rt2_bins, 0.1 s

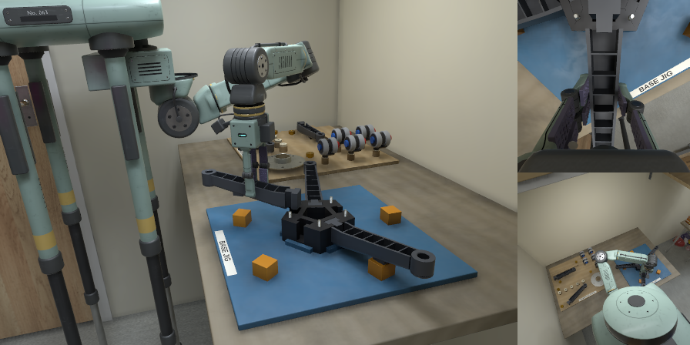R 352 -332 112, 0 0 -100, -60 -80 0, 34. Base. Camera 181 -1066 419, 23 91 -35, 96 -26 -6

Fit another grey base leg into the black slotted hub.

0 128 128 125 128 128 128 255 128 128 128
